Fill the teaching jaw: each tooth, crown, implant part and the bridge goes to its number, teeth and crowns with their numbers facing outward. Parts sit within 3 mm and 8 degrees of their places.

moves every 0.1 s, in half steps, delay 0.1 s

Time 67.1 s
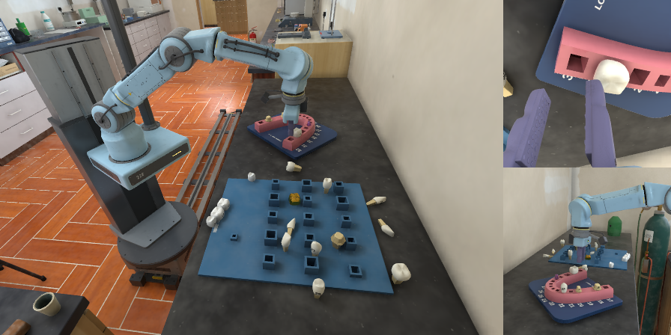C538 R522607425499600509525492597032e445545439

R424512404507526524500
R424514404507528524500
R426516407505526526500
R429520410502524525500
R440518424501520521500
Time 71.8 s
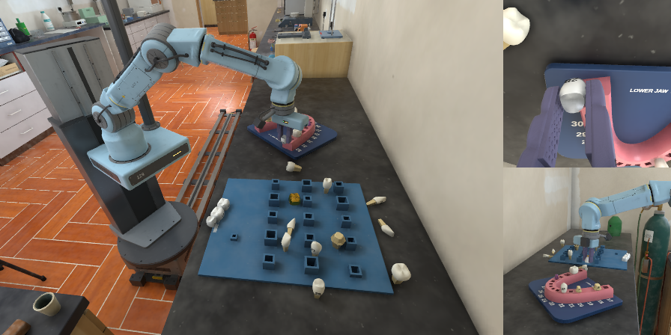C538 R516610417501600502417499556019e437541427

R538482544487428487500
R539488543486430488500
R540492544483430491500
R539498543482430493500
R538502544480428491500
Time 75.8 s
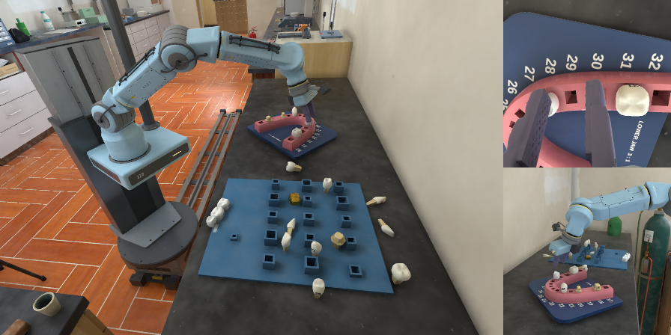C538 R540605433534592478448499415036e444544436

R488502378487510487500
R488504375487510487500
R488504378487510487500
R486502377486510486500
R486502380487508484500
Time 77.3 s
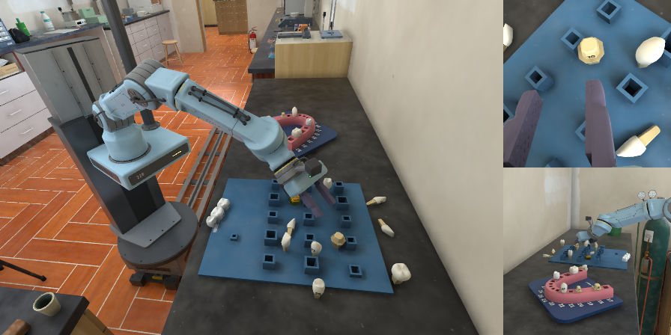C538 R529610334555560441428499431038e431558400

R497502486497500497500
R501500499499500499500
hold
hold
hold
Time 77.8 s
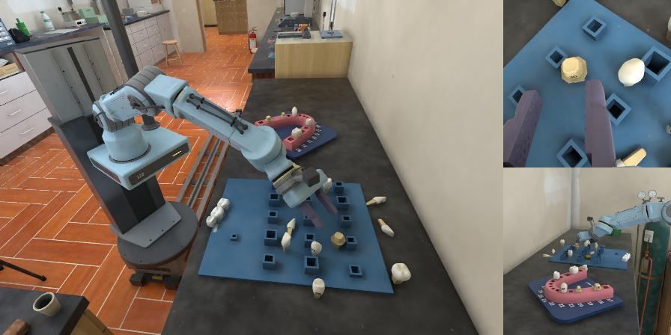C538 R528611330556557440427500431038e431560399

R500510500
R503520497
R509522492
R514518486
R516518485
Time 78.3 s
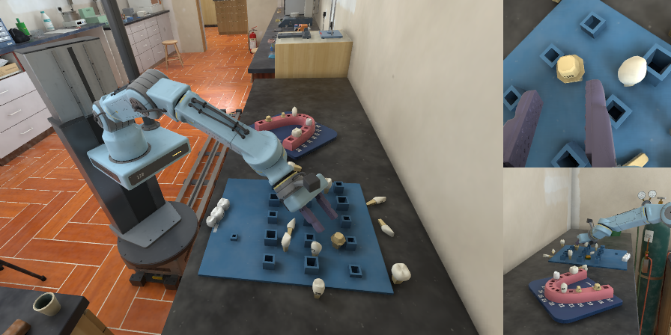C538 R529614329556557440427500431038e432563398

R514516483
R516514485499500501500
R514514486
R511510495
R507504499
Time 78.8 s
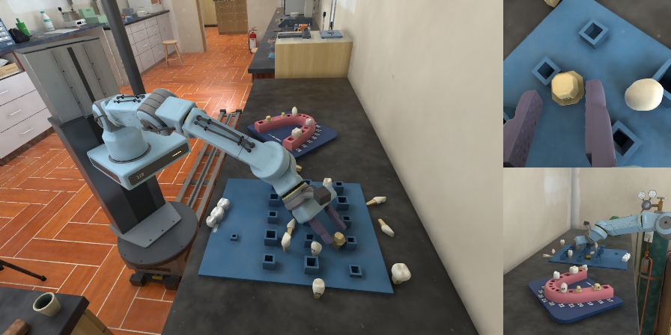C538 R533618325556557440427499432038e436575396

R506500500
hold
hold
R500500500500500500462
hold
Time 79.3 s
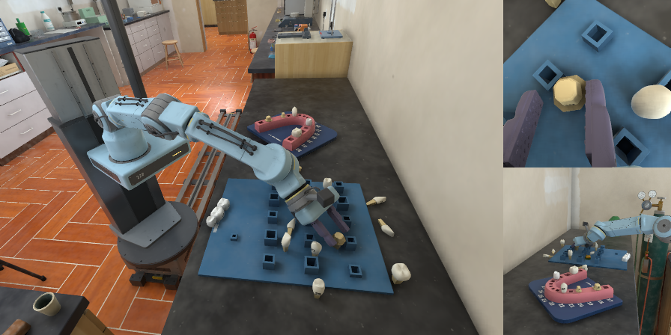C538 R534619324556557440427499432038e437577397

hold
hold
hold
hold
R499494499
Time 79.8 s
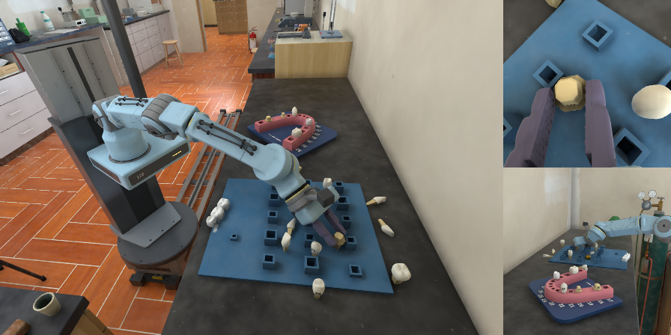C538 R535619325556557440427499431026e437577397

R500486500
R499472501
R496464504
R483462517500504500500
R468468533500506500500
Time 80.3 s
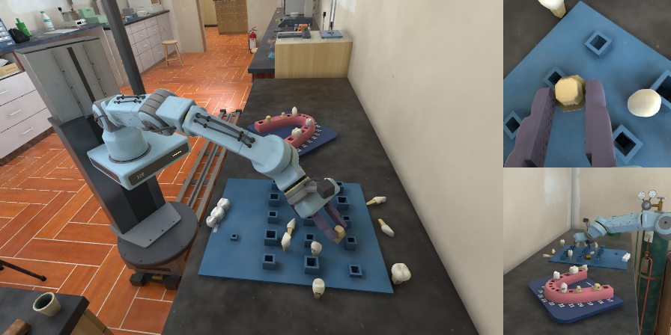C538 R533612325555557440427499432026e436574397

R454480547501508501500
R446494550503510500500e478406541
R440498553503512500500e482412551
R435498560501512501500e486418563
R431498564501514501500e486422569
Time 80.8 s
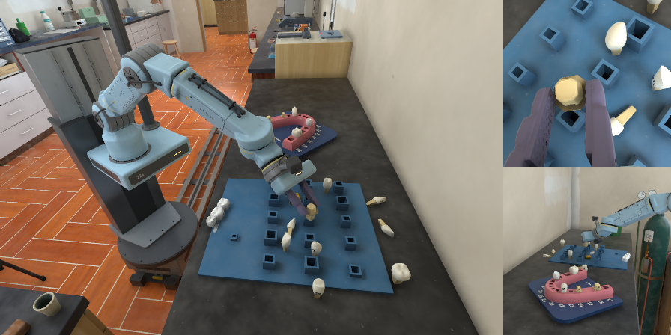C538 R519609338550558435421500439026e430548407

R424500571501516501500e481426566
R417500578500516500500e471430562
R412502585500516500500
R410502588500518500500
R412506585500516500500
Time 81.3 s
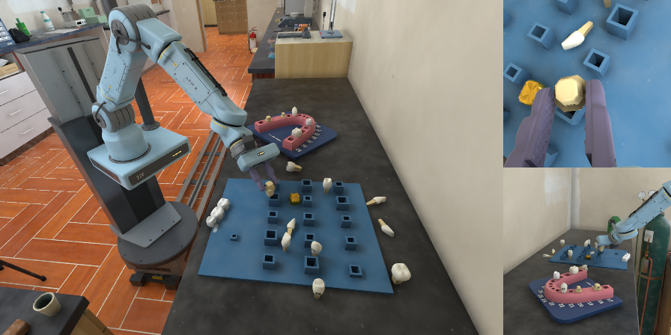C538 R497608359541558429413500450026e423528424

R415512582497516500500
R430512568497514500500
R453510549500510500500
R473506526500506500500
R491502511
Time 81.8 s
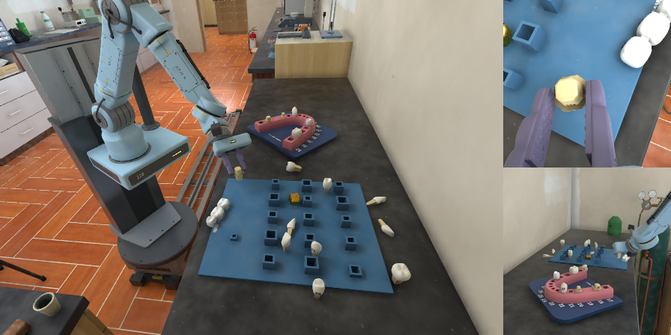C538 R478611377533557424408501461026e416518435

R500502503
hold
hold
R500514500500502500500
R500526500500504500500
R501532501500504500500
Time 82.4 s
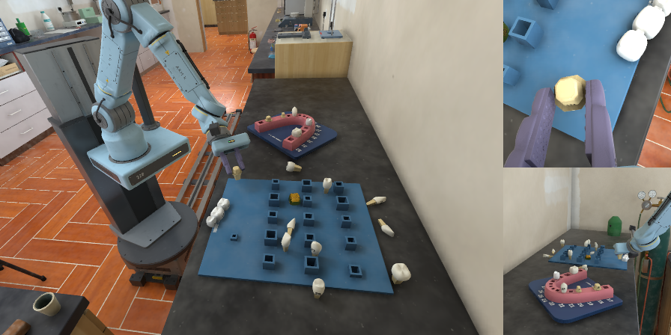C538 R478612377532556424408501462026e416518435

R501530501
R500524500
R500514500
hold
R500502500
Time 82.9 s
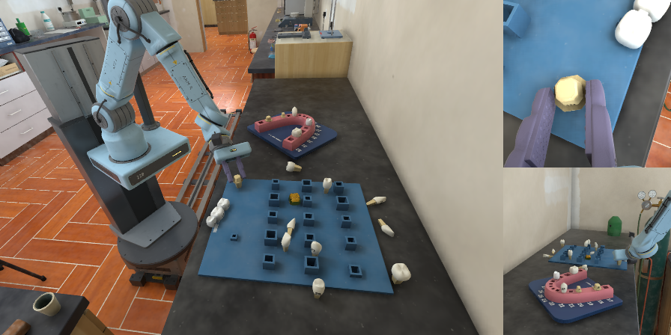C538 R478619377530556423407501464026e421522434

hold
hold
R500500500500500500510
R500500500500500500508
hold
hold
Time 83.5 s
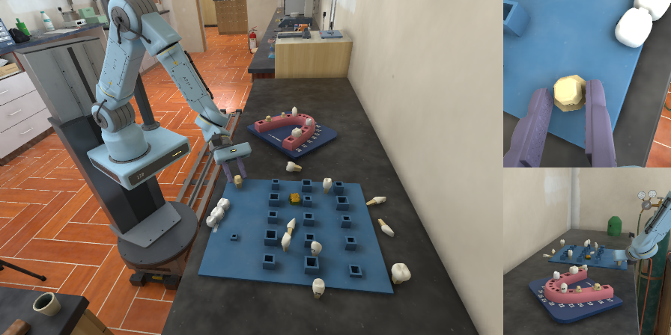C538 R478619377531556423407501463033e421522433

hold
R499496499
R496490499
R496478499
R499470499503502500500
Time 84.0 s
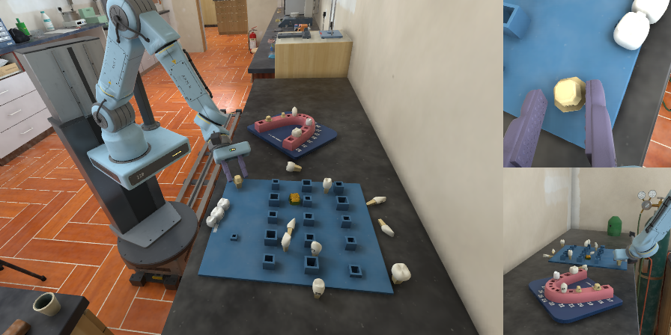C538 R477617377531556423407501463034e420522434

R500468497511510495500
R501472496520518489500e472484494
R504482496531526483500e469490471
R507492496540536481500e470498457
R506496497544544482500e479504459
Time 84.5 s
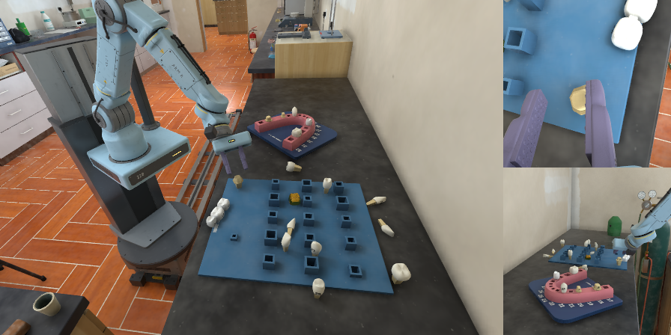C538 R478610376525568431403516481034e413518432

R504500501543546484500
R504498504541550485500
R501498504540552489500
R501498507540556492500
R498496510537556495500
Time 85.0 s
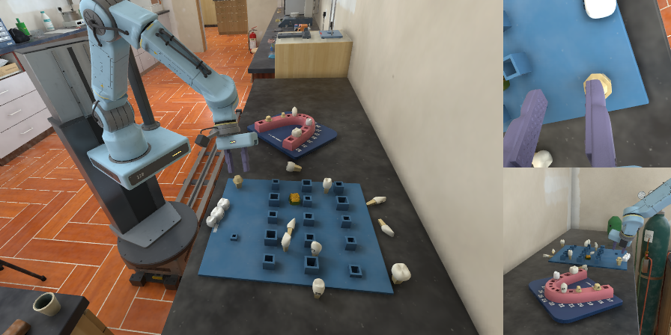C538 R479610377508589454410526535034e410520423

R498496513534558498500
R498496513531562500500
R498496510527558505500
R497496511525556509496
R498496510520544509500
